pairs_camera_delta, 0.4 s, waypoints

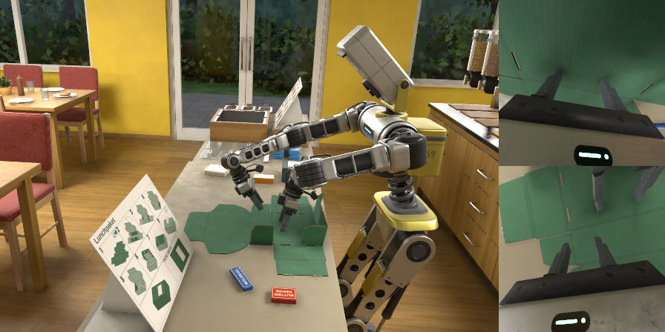R 41 149 1669, 53 80 27, -3 34 -94, 45. L 124 215 1596, -27 90 33, -1 34 -94, 70. Base. Camera 762, 3 -94 -34

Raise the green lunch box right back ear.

R: position x=+0 y=-7 z=+22 rotation rx=+0.0 ry=+0.0 rz=+0.0 grip=-45 | L: position x=+0 y=+8 z=+3 rotation rx=+0.0 ry=+0.0 rz=-0.2 | base forward=+0 left=+0 turn_left=+0.0
